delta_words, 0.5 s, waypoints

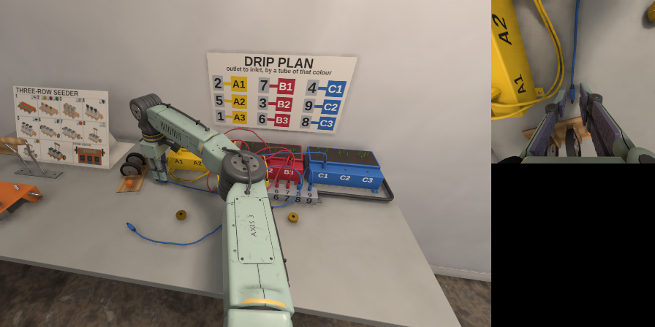R -298 495 581, -7 100 2, -23 0 -97, 22. Base. Head 9 38. Camera 549, 0 62 79, 100 0 0

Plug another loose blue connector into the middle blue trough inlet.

R left 1 down 35 near 1 tipaway 0 B500500500
